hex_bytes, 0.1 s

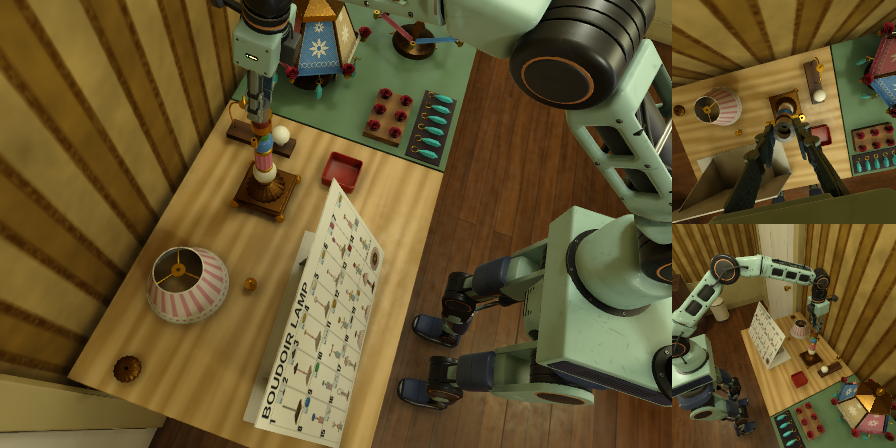R -67 604 509, -9 100 3, 30 0 95, 32. Base. Camera 929, 10 90 42, 99 -11 0

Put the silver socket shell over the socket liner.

7FA7FF846800800800D2D800800800
